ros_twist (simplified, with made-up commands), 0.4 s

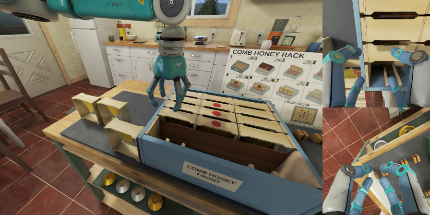R 316 -424 213, 2 -2 -100, 92 38 1, 22, tips 0 -18 123, 18 0 123, 0 18 123, -18 0 123. L 432 167 176, 0 0 -100, 78 -63 0, 68, tips 0 41 123, 41 0 123, 0 -41 123, -41 0 123. Base. Head 28 34. Camera 154 42 358, 73 39 -56, 48 -88 0

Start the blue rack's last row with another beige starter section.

right_twist: {linear: {x: 0.000, y: 0.000, z: 0.000}, angular: {x: 0.00, y: 0.00, z: 0.00}}
right_gripper: {position: 0.022}
right_thumb: {thumb_x: 0.000, thumb_y: 0.000, thumb_z: 0.000}
right_index: {index_x: 0.000, index_y: 0.000, index_z: 0.000}
right_middle: {middle_x: 0.000, middle_y: 0.000, middle_z: 0.000}
right_ring: {ring_x: 0.000, ring_y: 0.000, ring_z: 0.000}
left_twist: {linear: {x: -0.031, y: 0.221, z: -0.001}, angular: {x: -0.01, y: 0.00, z: -0.02}}
left_gripper: {position: 0.068}
left_thumb: {thumb_x: 0.000, thumb_y: 0.000, thumb_z: 0.000}
left_index: {index_x: 0.000, index_y: 0.000, index_z: 0.000}
left_middle: {middle_x: 0.000, middle_y: 0.000, middle_z: 0.000}
left_ring: {ring_x: 0.000, ring_y: 0.000, ring_z: 0.000}
cmd_vel: {linear: {x: 0.000, y: 0.000}, angular: {z: 0.000}}
head: {pan: 0.00, tilt: 0.00}
